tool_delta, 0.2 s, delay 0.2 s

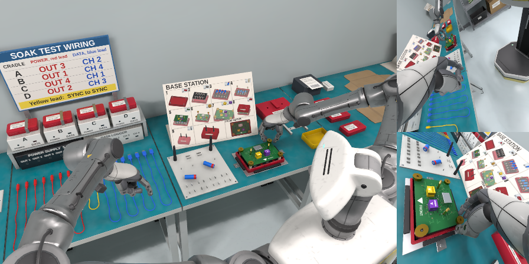R 308 942 1061, 1 100 -1, -93 1 36, 26, tips 15 29 134, 26 71 135, 6 71 135, -11 43 67. L -224 767 598, -12 99 -8, -80 -14 -59, 0, tips 27 -85 102, 31 -119 131, 6 -44 70, -11 -41 63. Base. Camera 998, -1 65 76, 100 1 0

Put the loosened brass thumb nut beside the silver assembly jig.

R502500501500500565499t500501500i500500500m501501500r500500504 L500499499500500500500t500500500i500500500m501500499r500501501 B500500500
